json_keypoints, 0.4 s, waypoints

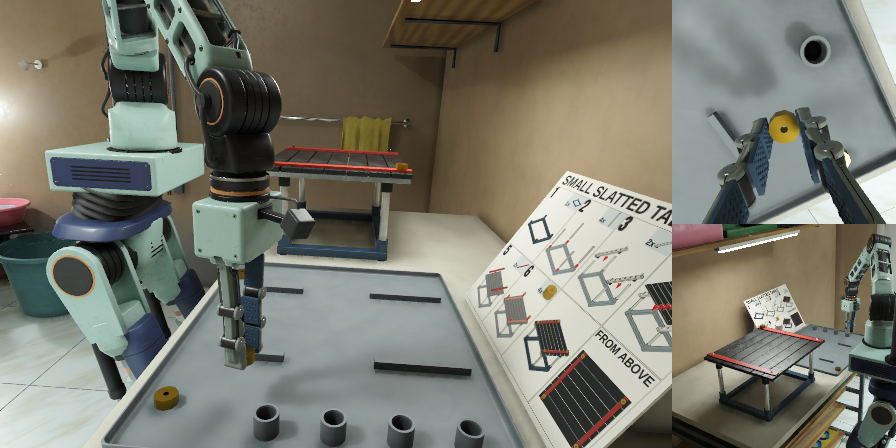R 358 -454 78, 1 -1 -100, -27 -96 1, 26. Base. Camera 474 -890 362, -2 96 -28, 100 4 5
{"arm": {"points": [357.6, -452.5, 197.8, 364.6, -431.5, 77.6, 352.0, -475.7, 77.9]}, "base": [0.0, 0.0, 0.000]}

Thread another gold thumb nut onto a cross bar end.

{"arm": {"points": [378.9, -345.3, 241.5, 373.8, -327.5, 121.5, 383.2, -362.5, 121.4]}, "base": [0.0, -0.2, 0.000]}
